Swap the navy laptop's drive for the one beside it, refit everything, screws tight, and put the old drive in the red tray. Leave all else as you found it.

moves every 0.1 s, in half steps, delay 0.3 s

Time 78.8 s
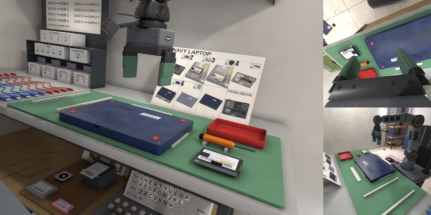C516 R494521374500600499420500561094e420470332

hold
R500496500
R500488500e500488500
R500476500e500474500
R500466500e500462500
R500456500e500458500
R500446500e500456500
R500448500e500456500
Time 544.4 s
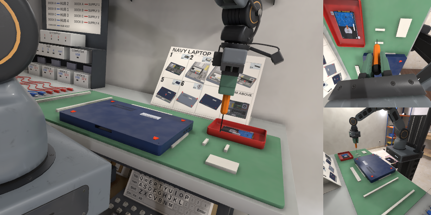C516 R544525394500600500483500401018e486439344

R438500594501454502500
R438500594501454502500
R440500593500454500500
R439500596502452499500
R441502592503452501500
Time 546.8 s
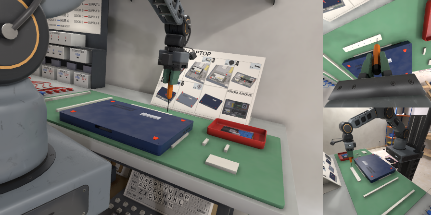C516 R513533443500600500579500438018e477457371

R500498500
R500496500
R500494500
R500492500
R500490500
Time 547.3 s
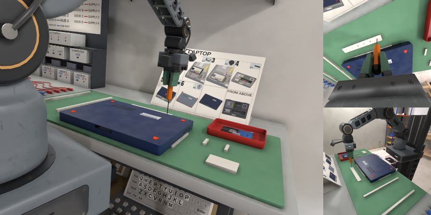C516 R513534443500600500579500438018e477457371

R500486500
R500484500
R500488500
hold
hold
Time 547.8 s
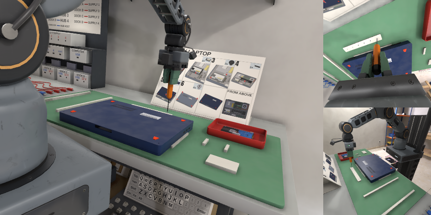C516 R513531443500600500579500438018e477457371

hold
R511478483500504500500
R524460461500508500500
R543462430500514500500
R557482409500520500500
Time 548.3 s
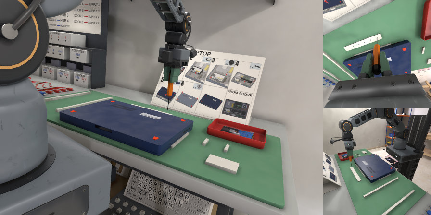C516 R513530443500600500579500438018e477456371

R561492404500522500500
R554494413498520501500
R536496441498512501500
R517500470499506498500
R506500490499502498500
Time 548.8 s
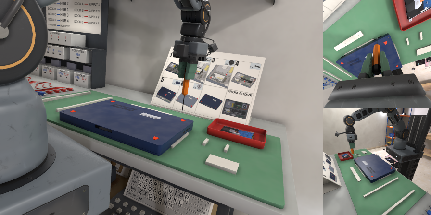C516 R527523421500600500567501426018e480444356

R503502496
hold
hold
R500500500
R502502499
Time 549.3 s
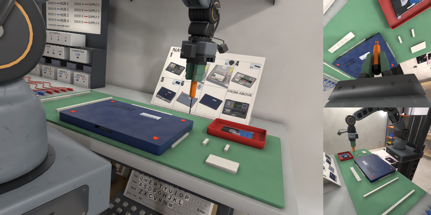C516 R529523417500600500565500424018e481443354

hold
R499502498500502500500
R499500498
hold
R502500499
R502502499
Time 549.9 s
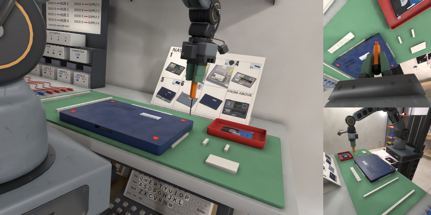C516 R529524416500600500564500424018e481443354

hold
R502502499
hold
hold
R499502498
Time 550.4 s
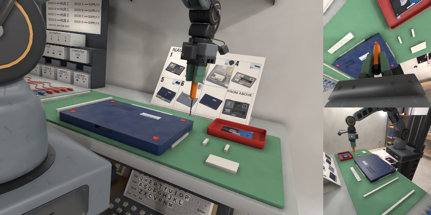C516 R530524416500600500564500424018e481443354

hold
hold
R502500499
hold
R502502499
hold
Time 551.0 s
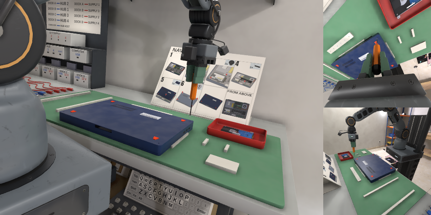C516 R530525416500600500564500423018e481443354

R502502499
hold
hold
R499500498
R499502498500502500500
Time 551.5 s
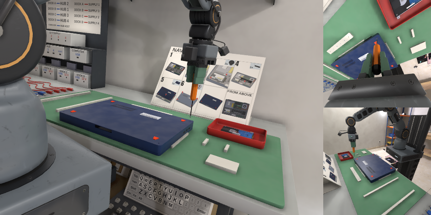C516 R530525416500600500564500423018e481443354

hold
R502502499
hold
hold
hold
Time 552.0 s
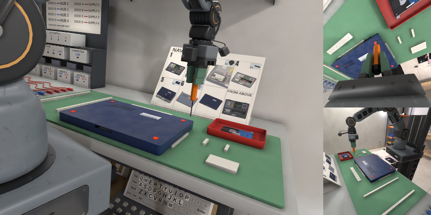C516 R530525415500600500564500423018e481443354

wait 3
R500504500
R499508498
R499510498
R500508500
R500506500
R500504500
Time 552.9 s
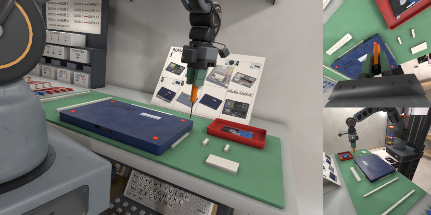C516 R530527415500600500564500423018e482443354

R500502500
hold
hold
hold
R500502500
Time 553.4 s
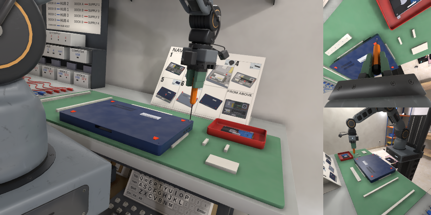C516 R530528415500600500564500423018e482444355

hold
hold
hold
R499502503500550500500
R499502503500600500500
R498504505500620500500
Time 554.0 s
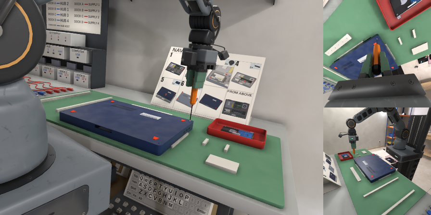C516 R530528415500600500564500423018e482444355

R500504504501622502500
R501504506501624502500
R503504505501624502500
R503504505500622500500
R505504504500624500500
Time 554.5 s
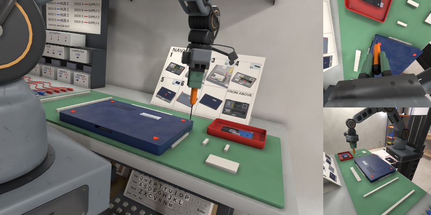C516 R530528416500600500479500402018e482444355

R505504502501624502500
R507504501501624502500
R506504499501624502500
R506504499500624500500
R505504497500622500500
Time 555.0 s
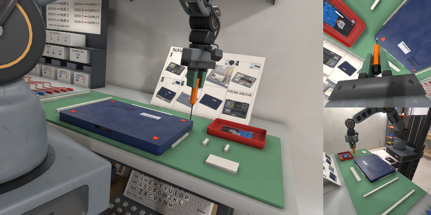C516 R531528417500600500403500476018e483445356

R505504497500622500500
R504504495500624500500
R502504495500624500500
R502504495501624502500
R502504495501624502500
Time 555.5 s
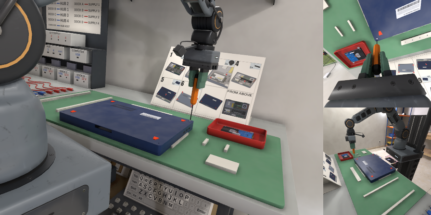C516 R532528417500600500436500577018e483445356

R499504494500624500500
R497504495500622500500
R495504496500622500500
R496504497501624502500
R495504498501624502500
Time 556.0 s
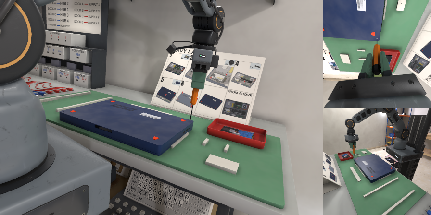C516 R532528415500600500542500591018e483445355

R495504498500624500500
R494504501500624500500
R495504503501616502500
R497504502501574502500
hold
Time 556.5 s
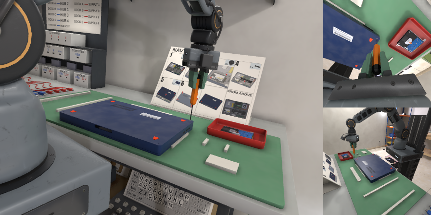C516 R531528415500600500599500513018e482444354

R500504500500504500500
hold
hold
R500498500
R500494500500490500500
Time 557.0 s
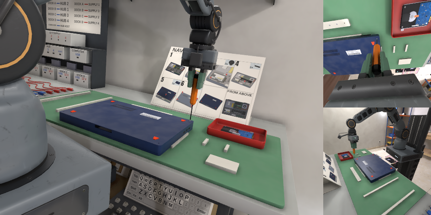C516 R531528415500600500591500458018e482444354

R502494499500450500500
R504496500500404500500
R506498499500382500500
R505500502500378500500
R505500502499378498500
R505500502499378498500
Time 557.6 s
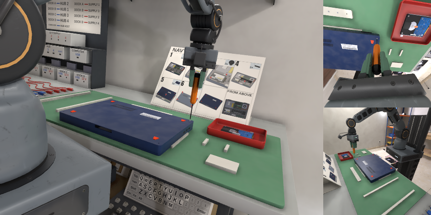C516 R531528415500600500600500492018e482444354

R504500503500376500500
R503500505500376500500
R501500506500378500500
R501500506500378500500
R500500504500376500500
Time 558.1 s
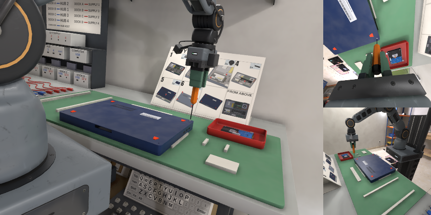C516 R532527415500600500540500591018e483445355

R498500505500376500500
R497498506500378500500
R496498505500378500500
R495500503500376500500
R494500501502376499500
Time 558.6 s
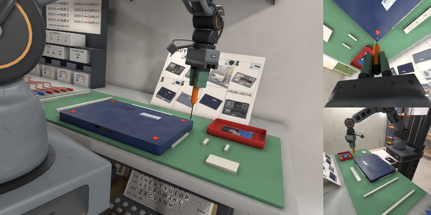C516 R532528417500600500436500576018e483445356

R496500500502378499500
R495500498499378498500
R495500498499376498500
R495498498500376500500
R497498495500378500500
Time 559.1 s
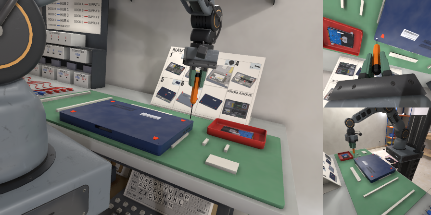C516 R531528417500600500403500476018e483445356

R497500495500378500500
R499500494500376500500
R499500494500376500500
R501500493500378500500
R502500495502386499500
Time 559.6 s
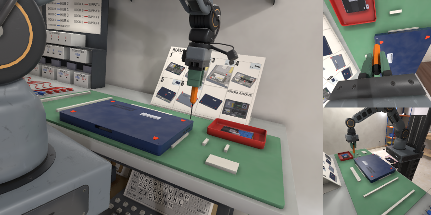C516 R530527417500600500480500402018e482444355

R501504497502426499500
R500508500500480500500
R499508503500546500500
R498504505500594500500
R498504505500618500500
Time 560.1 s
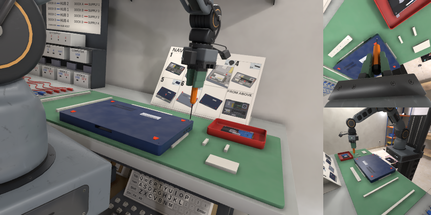C516 R530528415500600500562500421018e482444354

R501506506500624500500
R503506505501626502500
R503506505501626502500
R505506504500626500500
R505506504500626500500
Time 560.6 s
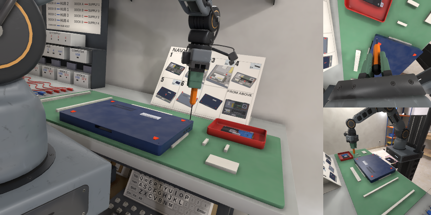C516 R530528416500600500480500402018e482444355

R505506502500626500500
R507506501501626502500
R506506499501624502500
R506506499500624500500
R505506497498626501500
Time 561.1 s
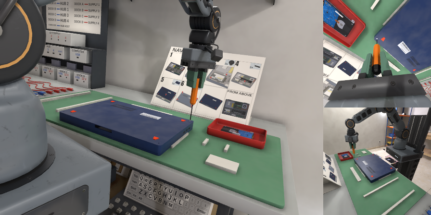C516 R531528417500600500403500476018e483445356

R505506497498626501500
R504506495501626502500
R502506495500626500500
R502506495500626500500
R499506494500624500500
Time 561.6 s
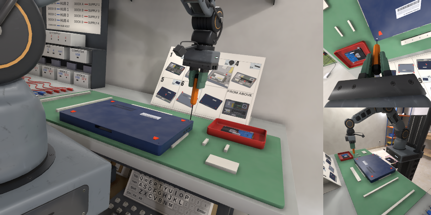C516 R532528417500600500428500569018e483446356

R499506494501624502500
R497506495501626502500
R495506496498626501500
R496506497498626501500
R495506498501626502500
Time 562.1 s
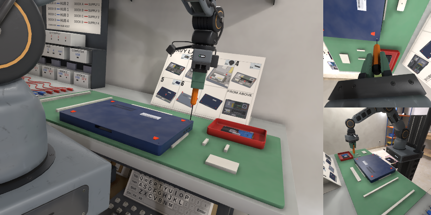C516 R532528415500600501541499591018e483445355

R495506498501626502500
R494506501500624500500
R494506501498616501500
R497506502500576500500
R498506501500532500500
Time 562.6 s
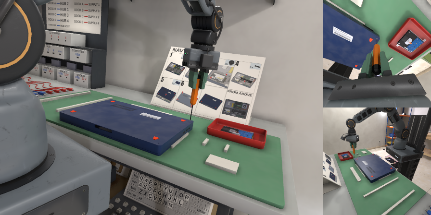C516 R531528415500600500599500513018e483444355

hold
hold
R500500500
R500494500501492502500
R502492499500450500500
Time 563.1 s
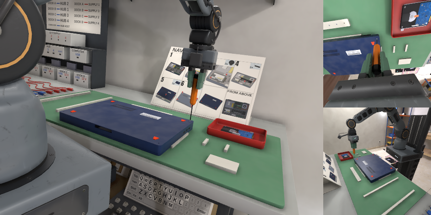C516 R531528415500600500591500459018e482444355

R505494497500406500500
R506500499500382500500
R505502502500378500500
R505500502500378500500
R504498503500378500500
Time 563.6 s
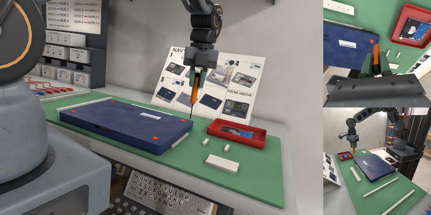C516 R531528415500600500599500514018e482444354

R505500504500376500500
R503500505500376500500
R503500505500378500500
R500500504502378499500
R498500505502376499500
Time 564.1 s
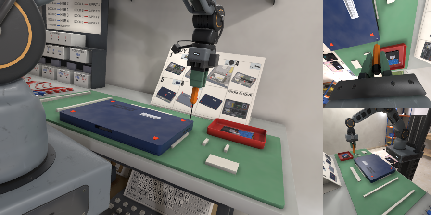C516 R533528416500600500530500595018e483445355

R498500505499376498500
R498500505499376498500
R496500505500378500500
R495498503500378500500
R495498503500376500500
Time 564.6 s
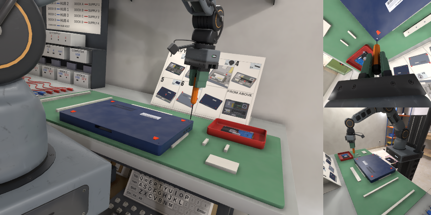C516 R532528417500600500427500569018e483445356

R496500500500376500500
R495500498500376500500
R495500498502378499500
R495500498502378499500
R495500496499376498500
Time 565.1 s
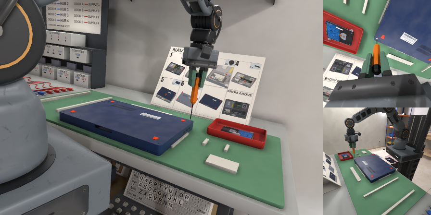C516 R531528417500600500406499465018e483445356

R497500495499376498500
R499500494500378500500
R501500493500378500500
R501500493500376500500
R502500495500384500500
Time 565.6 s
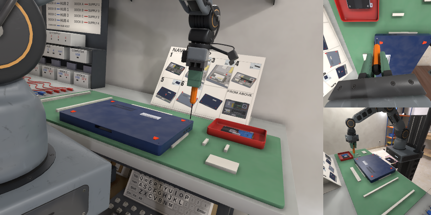C516 R530528416500600500491500400018e482444355

R501504497500426500500
R500508500500480500500
R499506503500546500500
R497504504500596500500
R498504505500618500500
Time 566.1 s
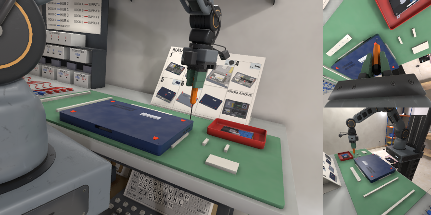C516 R530528415500600500562500422018e482444355

R501506506500622500500
R503506505501624502500
R503506505501624502500
R505506504500624500500
R505506504500624500500
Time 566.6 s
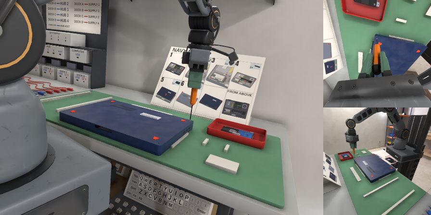C516 R530528417500600500468500405018e482445356

R505506502500624500500
R507506501501626502500
R506506499501626502500
R506506499500624500500
R505506497498624501500
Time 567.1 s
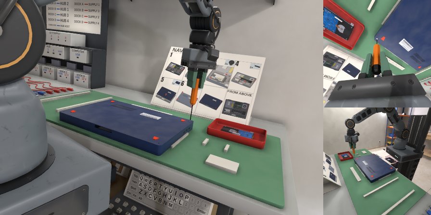C516 R531528417500600500401500487018e483445356

R505506497498624501500
R504506495500624500500
R502506495500624500500
R502506495500624500500
R502506495500624500500
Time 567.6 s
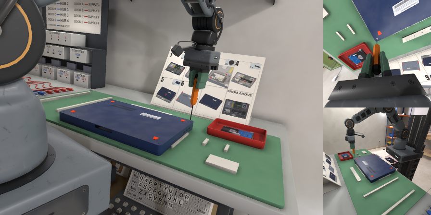C516 R533529417500600500446500584018e483446356

R499506494500624500500
R497506495500624500500
R497506495500624500500
R495506496501624502500
R495506498501624502500
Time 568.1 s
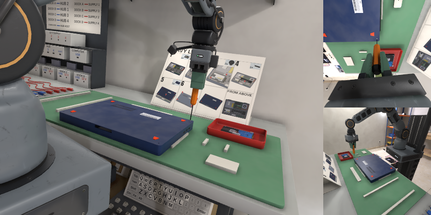C516 R532529415500600500552500586018e483445355

R495506498499626503500
R494506501498624501500
R494506501500616500500
R497506502500574500500
R498506501500530500500
